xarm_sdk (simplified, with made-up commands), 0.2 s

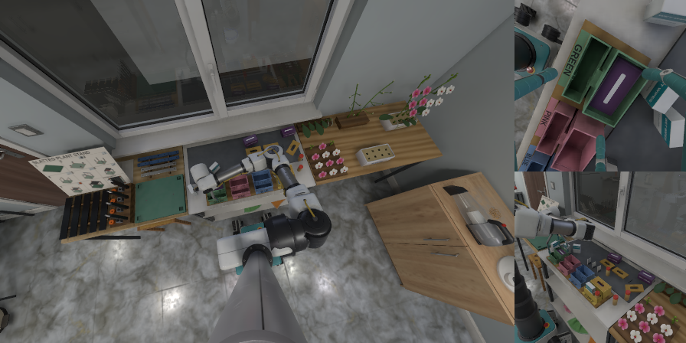R 387 180 863, 2 -3 -100, 100 -2 2, 136, tips 0 -76 200, 64 37 199, -64 37 200. Base. Camera 37 -14 1930, 35 -8 -93, -22 -97 0
arm.set_servo_cartesian([387.2, 180.2, 863.1, 179.0, 1.9, 89.0])
arm.set_gripper_position(663)
arm.move_thumb(0.0, -75.5, 199.5)
arm.move_index(64.0, 37.0, 199.2)
arm.move_middle(-64.3, 37.5, 199.8)
base.move(0.0, 0.0, 0.0)

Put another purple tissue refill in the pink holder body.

arm.set_servo_cartesian([436.5, 130.3, 867.9, 179.5, 1.7, 91.2])
arm.set_gripper_position(662)
arm.move_index(63.6, 36.9, 199.2)
arm.move_middle(-64.3, 37.4, 199.8)
